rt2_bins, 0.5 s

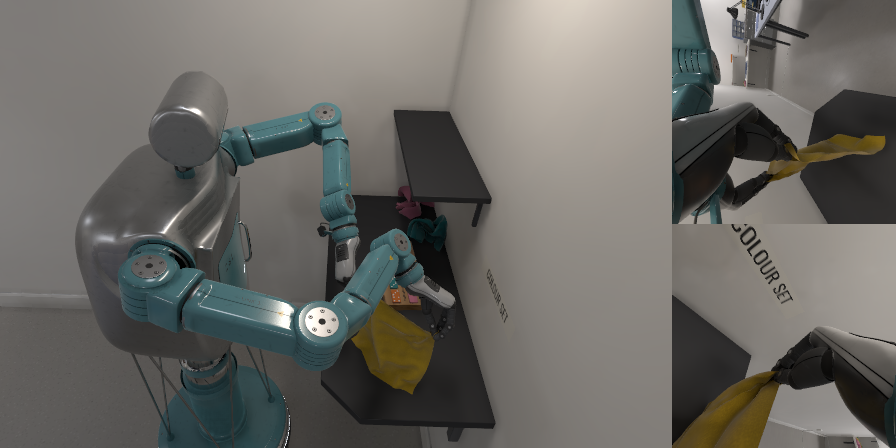R 616 -142 201, 5 -37 -93, 94 -29 16, 0, tips 14 47 123, 22 51 126, 3 51 127. L 455 -38 209, 56 -15 -82, 26 97 0, 0, tips 9 -46 124, 22 -47 124, 3 -54 129. Base. Camera 384 -734 961, 0 79 -61, 100 2 3

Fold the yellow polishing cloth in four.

0 140 152 116 130 128 130 254 128 128 128 128 128 128 128 128 128 140 153 114 128 128 128 255 128 128 128 128 128 128 128 128 128 128 128 128
